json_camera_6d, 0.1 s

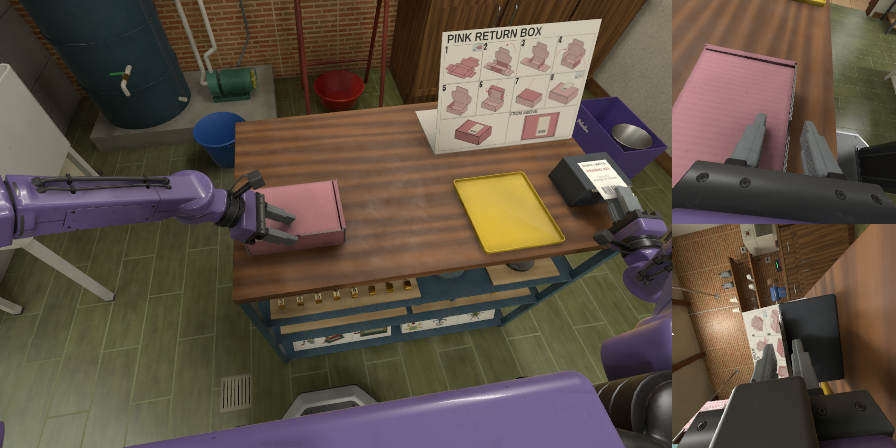R 656 -65 748, 12 -84 53, 0 54 84, 22. L -101 11 690, 72 28 63, 15 83 -53, 44. Base. Head -9 57. Camera 1490, 0 -54 -84
{"right": {"position": [0.656, -0.065, 0.748], "rotation": [0.993, 0.102, -0.065, 0.000, 0.538, 0.843], "gripper": 0.022}, "left": {"position": [-0.101, 0.011, 0.690], "rotation": [0.674, -0.479, -0.563, 0.148, 0.833, -0.532], "gripper": 0.044}, "base": [0.000, 0.000, 0.000], "head": [-0.149, 0.999]}

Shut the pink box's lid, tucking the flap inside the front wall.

{"right": {"position": [0.655, -0.065, 0.747], "rotation": [0.993, 0.102, -0.066, 0.000, 0.538, 0.843], "gripper": 0.003}, "left": {"position": [-0.107, -0.012, 0.678], "rotation": [0.674, -0.479, -0.562, 0.148, 0.833, -0.533], "gripper": 0.044}, "base": [0.000, 0.000, 0.000], "head": [-0.148, 0.999]}
